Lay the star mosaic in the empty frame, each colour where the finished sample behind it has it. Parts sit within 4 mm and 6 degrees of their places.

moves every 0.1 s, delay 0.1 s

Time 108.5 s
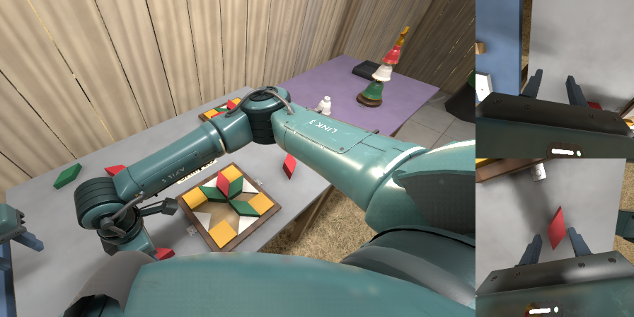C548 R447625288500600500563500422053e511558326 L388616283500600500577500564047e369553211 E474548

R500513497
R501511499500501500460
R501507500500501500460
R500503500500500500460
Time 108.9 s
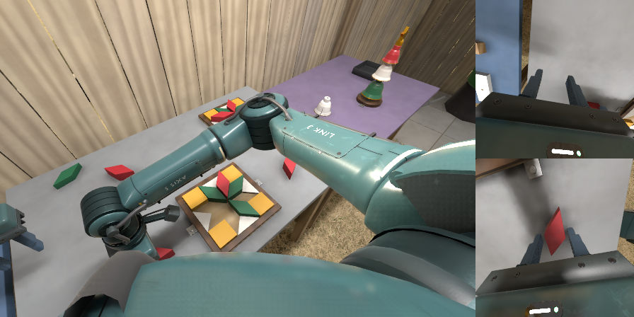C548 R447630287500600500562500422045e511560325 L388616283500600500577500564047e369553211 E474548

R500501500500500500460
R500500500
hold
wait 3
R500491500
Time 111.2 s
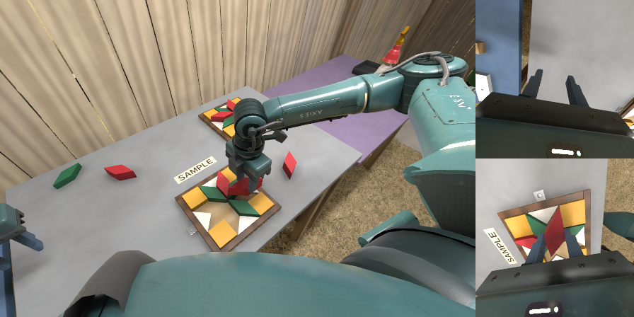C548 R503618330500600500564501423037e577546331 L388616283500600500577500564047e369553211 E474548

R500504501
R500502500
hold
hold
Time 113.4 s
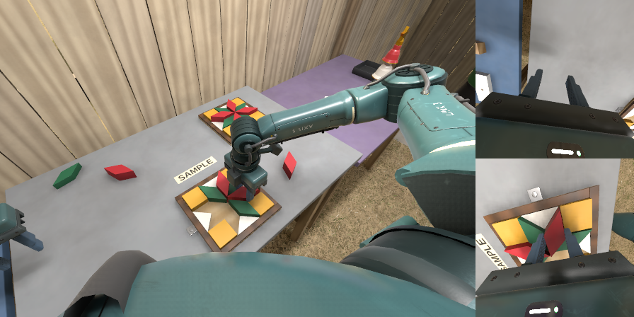C548 R502628329501600500564500423037e574551332 L388616283500600500577500564047e369553211 E474548

R500501500500500500510
hold
hold
hold
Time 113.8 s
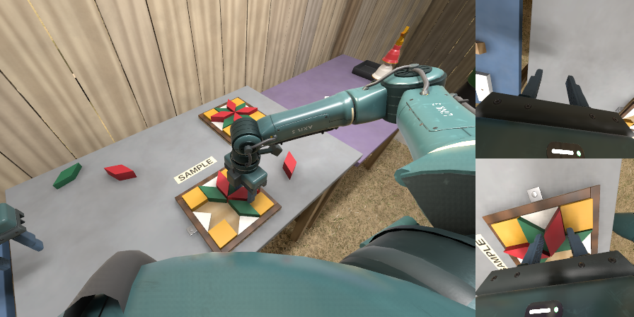C548 R502628329501600500564500423047e574551332 L388616283500600500577500564047e369553211 E474548

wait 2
R500492500
R500484500
R499476500
R497473499
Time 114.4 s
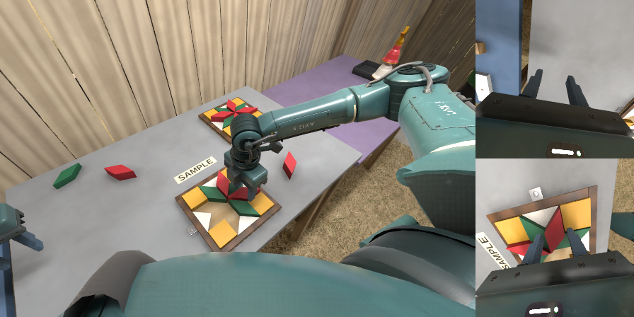C548 R502625329500600501564500423047e575549332 L388616283500600500577500564047e369553211 E474548

R495480497499500500500
R493490496
hold
hold
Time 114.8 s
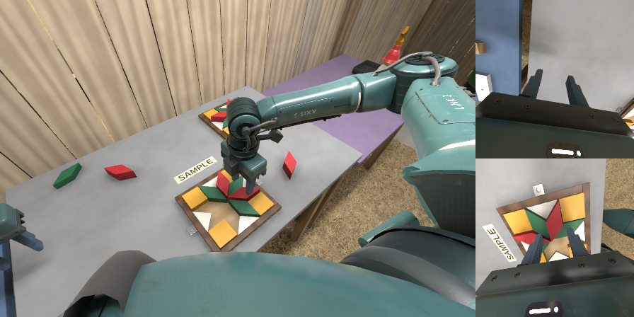C548 R500616328500600500564500423047e574546332 L388616283500600500577500564047e369553211 E474548

hold
hold
B502500499
hold
hold
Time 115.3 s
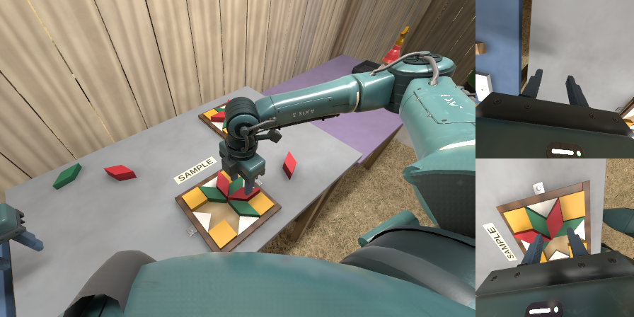C548 R500616328500600500564500423047e574546332 L388616283500600500577500564047e369553210 E474548

hold
L500500500
hold
hold
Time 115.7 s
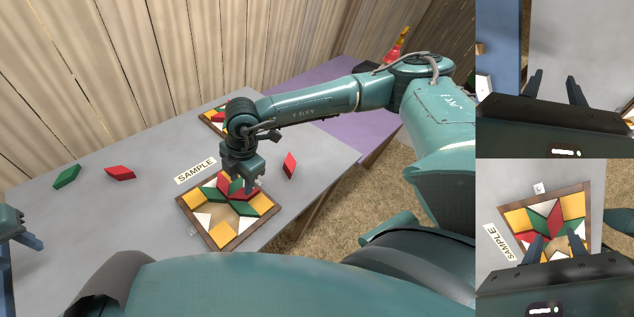C548 R500616328500600500564500423047e574546332 L388616283500600500577500564047e369553211 E474548

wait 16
B500500499
B500496489
B500491472
B500486456
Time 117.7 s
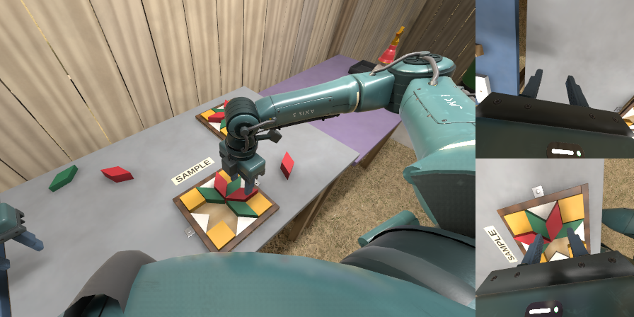C548 R500616328501600500564499423047e573546333 L388616283500600500577499564047e369553209 E474548

B500483448
B500483450
B500487461
B500494479
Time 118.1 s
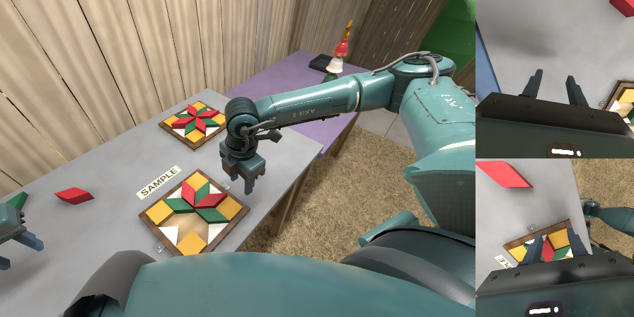C549 R500616328500600500564500423047e571546333 L388616283500600500577500564047e368553208 E474548

hold
hold
hold
hold
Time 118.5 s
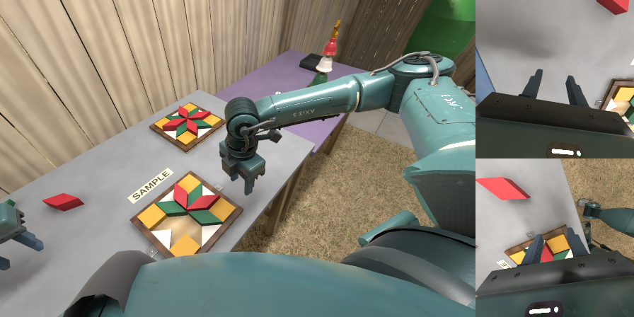C548 R500616328500600500564500423047e574546332 L388616283500600500577500564047e369553211 E474548

hold
E511500
E535500
E565500
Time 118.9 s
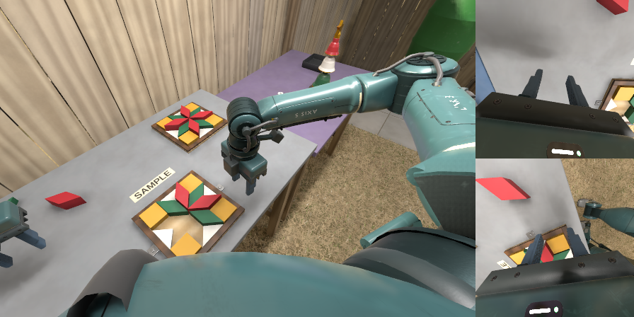C548 R502616328500600500562500421047e576546331 L389616286500600500579500562047e368553214 E475548

E584500
E582500
E558500
hold
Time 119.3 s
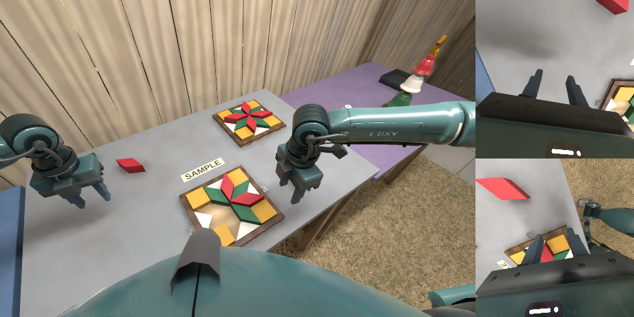C548 R534616321500600500533500406047e605546300 L414616318500600500594500533047e370553257 E494548

hold
hold
hold
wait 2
R502494504500498500506 L495501507500501500506
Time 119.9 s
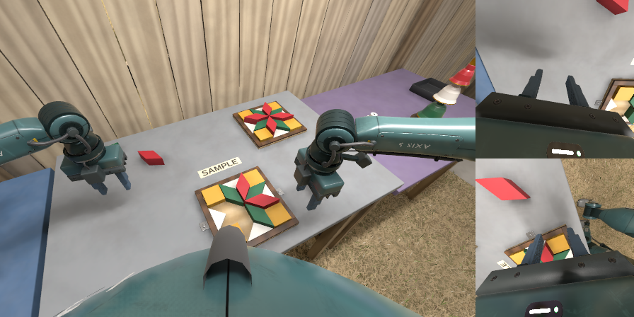C548 R540616319500600500526500403047e609546292 L420616324500600500596500526047e373553266 E498548

R506488510500495500500 L489502515501502500500
R516489523500488500500 L481503527503505501500
R525493536500479500500 L474504538505509501500
R531500544500473501500 L469505545507511501500
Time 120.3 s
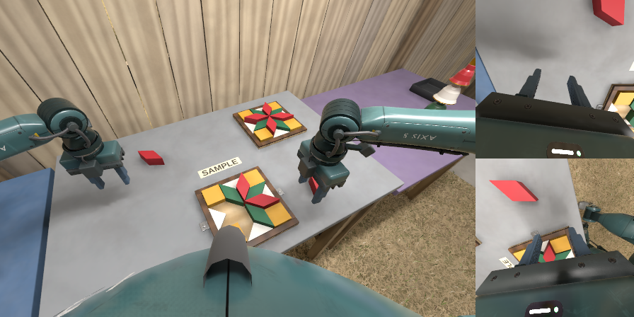C548 R544612324500600500535500406053e611544291 L415617331500600502597500522053e374554268 E498548

R531508545500471501500 L467506548508512501500
R525519536501474500500 L466506549508512501500
R516526524501479500500 L466506550508513501500
R508525512500488500500 L467506549508513500500
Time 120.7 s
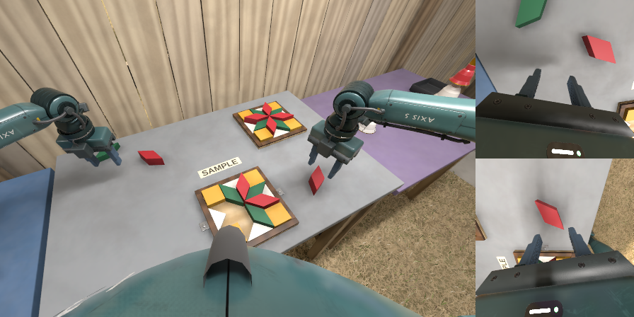C548 R556616342500600500569500428053e610545292 L401620351500599513600499505053e377555274 E498548

R503519504 L469506546508512500500
R501511501501499500500 L473508539506509500500
L480510530504506500500
R499501500 L489511517503503500500
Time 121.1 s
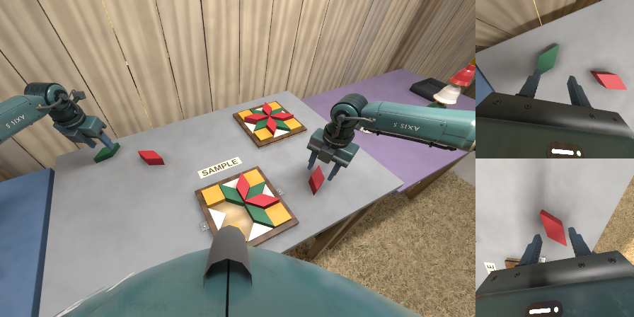C548 R559624345500600500577500436053e609549293 L387623371503597522599499487053e387558285 E498548

L496511507
L498508502
L500504501
hold
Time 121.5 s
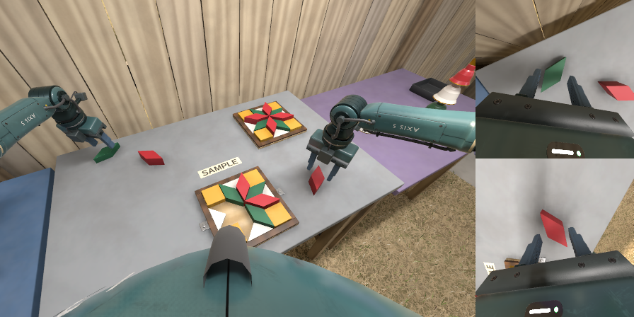C548 R558625345500600500577500436053e609549293 L384627376504597525599500485053e392559289 E498548

hold
hold
L499505500
L499511500
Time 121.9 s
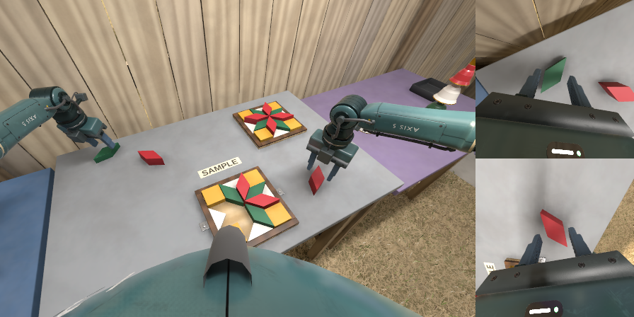C548 R558625345500600500577500436053e609549293 L384628376504597525599500485053e393560289 E498548

L500513500501500500500
L500513501
L499511500
L500508500500500500460
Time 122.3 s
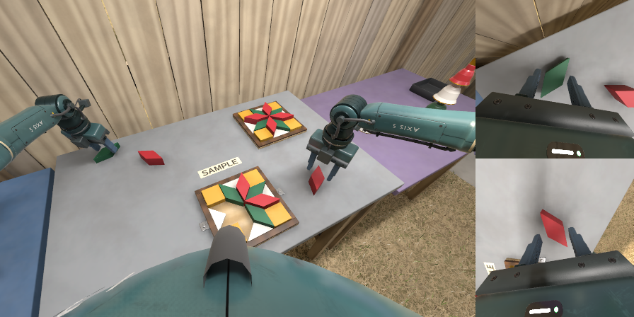C548 R558625345500600500577500436053e609549293 L384634376504597525599500485053e394562290 E498548

L500505500500500500460
L501503500500500500460
L500501500500500500462
hold
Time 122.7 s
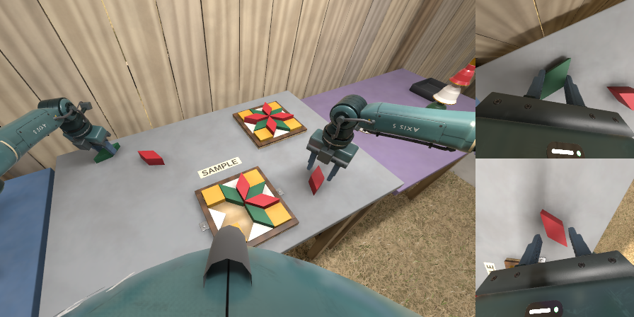C548 R558625345500600500577500436053e609549293 L384635376504597526599500485037e396563291 E498548

R500500500
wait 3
L501492500
L503481498
L511470493500501500500
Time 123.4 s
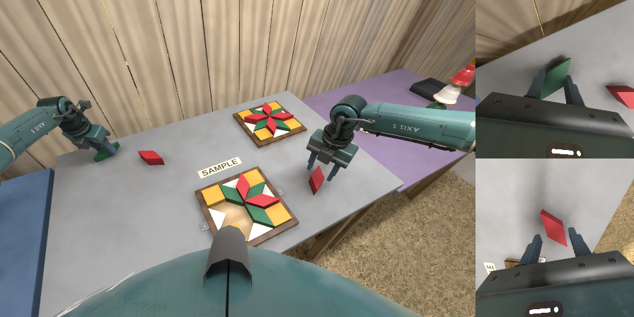C549 R558625345500600500577500436053e609549292 L384633376504597525599500485037e395562290 E498548

L522467487
L537475479500502500500
L548485472499503500500
L554494468499503499500
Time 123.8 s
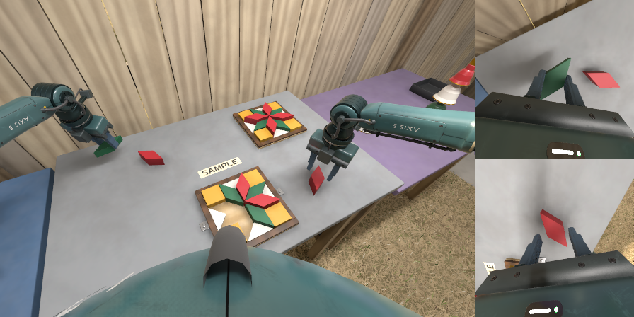C548 R558625345500600500577500436053e609549293 L396621369504597526598501482037e384558282 E498548

L555499468499502499500
L555501469499502500500
L555501469500503500500e499500499
L555501469500503499500
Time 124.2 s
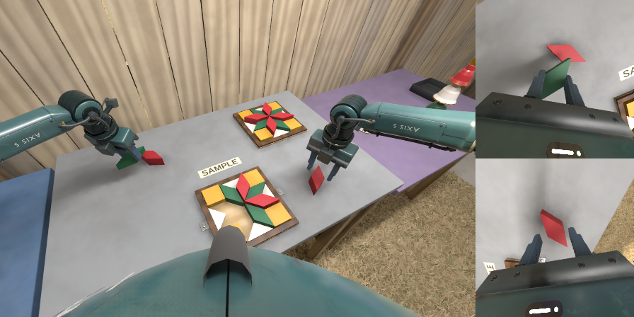C548 R558625345500600500577500436053e609549293 L421620355505597525598501479037e380558276 E498548

L555501469499503499500
L556501468499503499500
L555500469500502500500
L554500469500502500500
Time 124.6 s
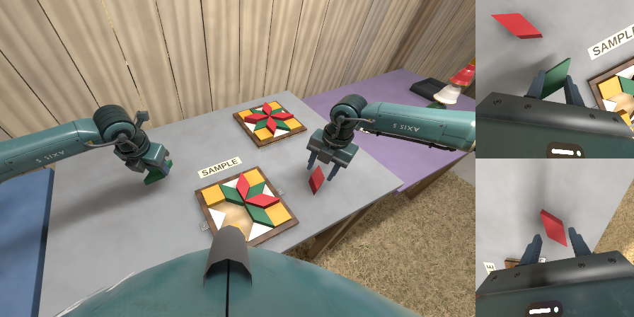C548 R558624345500600500577500436053e609549293 L445620341507597525597500475037e383559279 E498548

L555501469499503500500
L555501469499503500500
L554501469500502499500
L554501469500502499500e536511521
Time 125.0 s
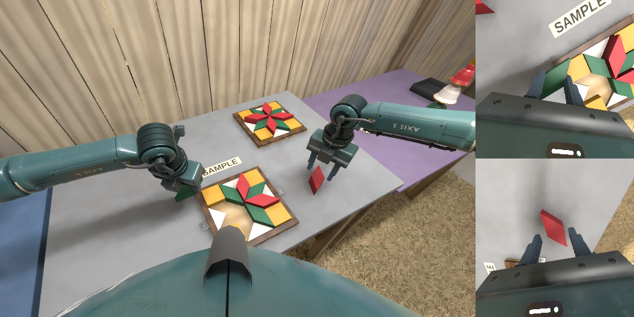C548 R558624345500600500577500436053e609549292 L470620327507597524596500471037e393565287 E498548

L551502471500503500500
L544504475
L534507480
L520510489
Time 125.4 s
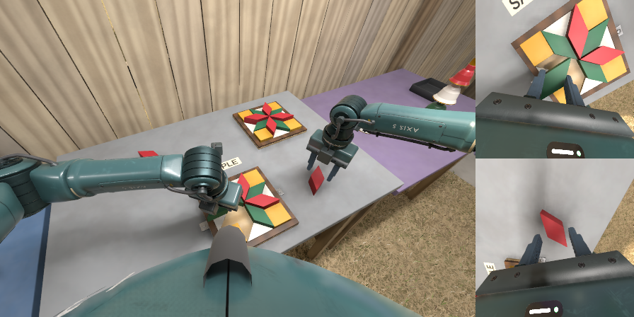C548 R558625345500600500577500436053e609549293 L491622315508597524595499469037e409571295 E498548

L508512496
L502508499
L500504500
hold
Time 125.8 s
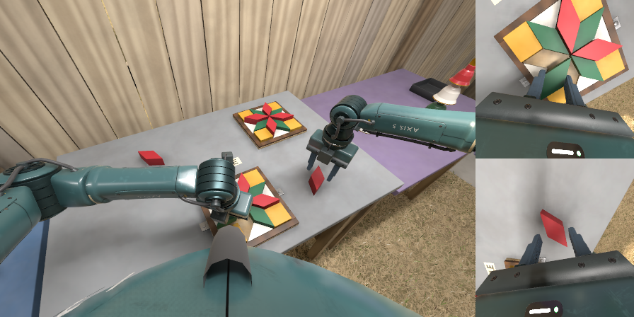C548 R558625345500600500577500436053e609549293 L494625312509597523595499469037e414574296 E498548

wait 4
R500501500 L501500501
R500503500 L502501502
R500505499 L502501502
R500506499 L502501502
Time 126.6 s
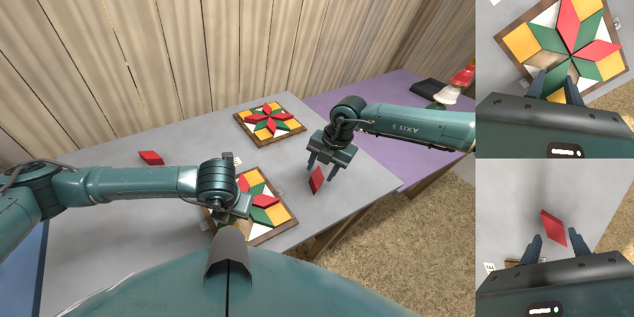C548 R558625345500600500577500436053e609549293 L495626313509597523595499469037e415574296 E498548

R500506499 L502502502
R500506500 L501504501
R501505500 L500505500
R500505500 L500506499
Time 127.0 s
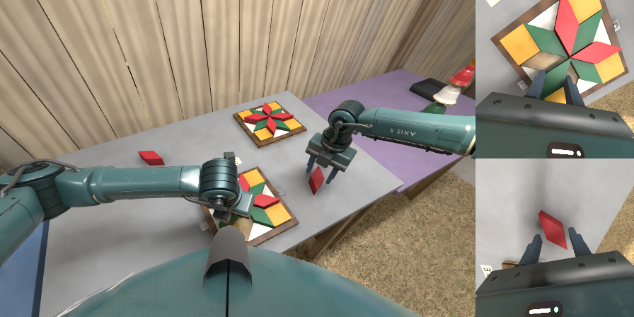C548 R558628345499600500577500436053e608550293 L495627314509597523595499469037e415575296 E498548

R500505500 L500506499
R500505500 L500505499
R500505500500500499460 L500505499
R500503500500500499460 L500506500
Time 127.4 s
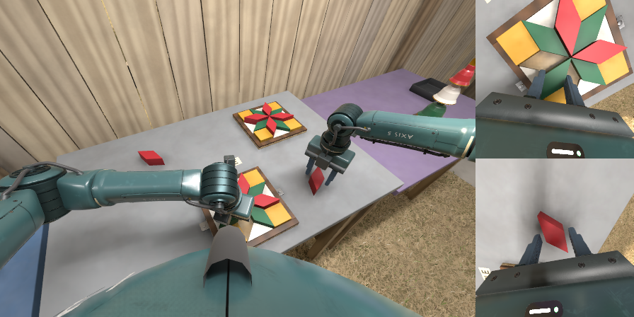C548 R558630345499600500577500436053e608551293 L495629313509597523595499469037e416576296 E498548

R500501500500500500460 L500506500
R501500500500500500460 L499505499
L499504500
hold
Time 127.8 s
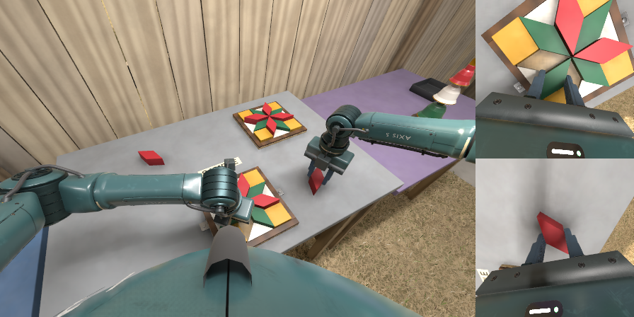C548 R558631345500600500577500436037e608552293 L495632313509597523595499469037e415577295 E498548

L500501500500501500510
hold
hold
hold
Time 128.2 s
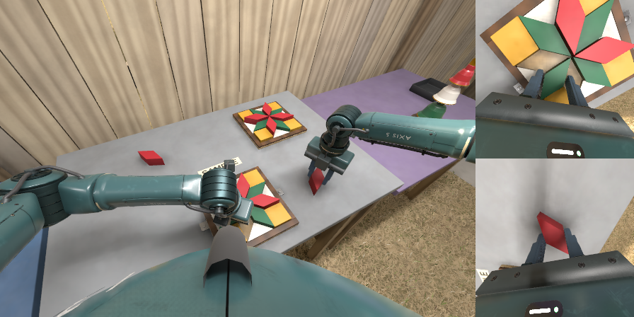C548 R558631345500600500577500436037e608551293 L495633313509597523595499468047e415577295 E498548

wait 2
R499492499 L500491500
R497482498500499500500 L499482500
R490473493500497501500 L496477503
R480469487500494500500e501484502 L491476507499503500500
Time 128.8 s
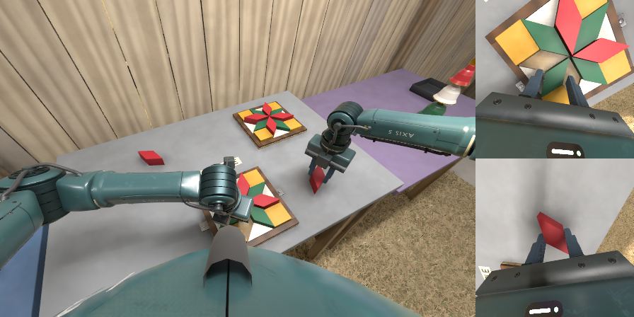C548 R558627345500600500577500436037e608550293 L495629313509597523595499468047e415576295 E498548

R468475479500492500500 L478481517498510501500
R457484471499491500500 L465488526496517502506
R452492467499490500500 L458494532495521503500
R451498467500490500500 L455498535496524503500
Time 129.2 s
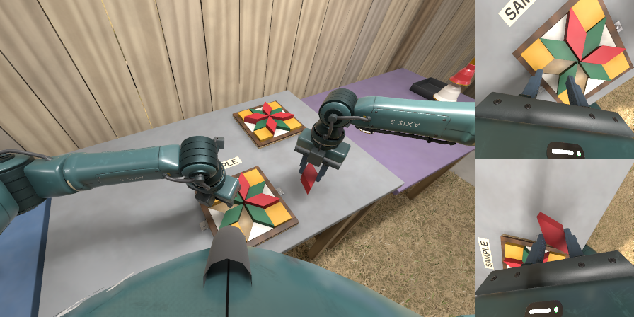C548 R545616335500600500584500446037e607545295 L486620320511598519589499454048e406568295 E498548

R452501467500491500500 L453499536496525503500
R452501467500491500500 L452500536496525504500
R452501468500491500500 L453500536497526505500
R455502470500491500500 L453500536497526505500
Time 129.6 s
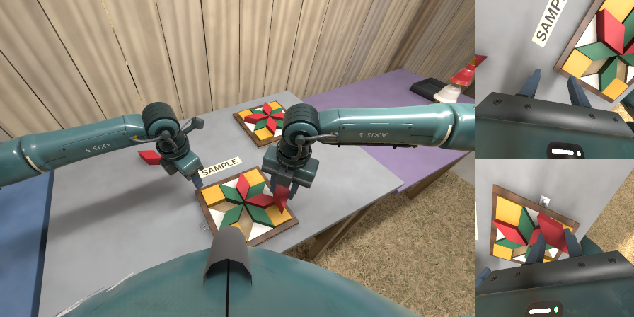C548 R523615320500600501591500459037e595547303 L465620336511599508566499425053e395560291 E498548

R462504474500493500500 L452500536498526505500
R472507480500496501500 L452500537498525505500
R484510489500498501500 L453500536499525505500
R494511496 L455501535500524505500
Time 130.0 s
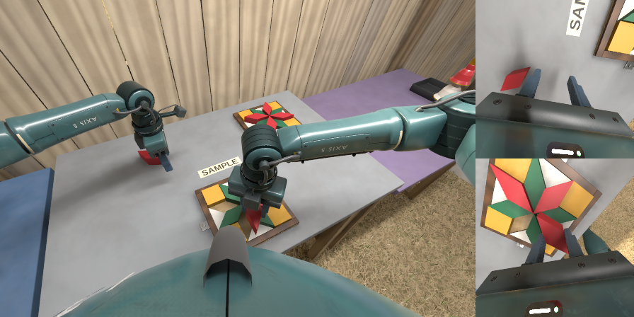C548 R506617309500600501595500468037e581550309 L444620353506600501534499406053e395556292 E498548

R498508499 L462504529500518504500
R499504500 L472506523500511503500
L484510513500506502500
L494512505
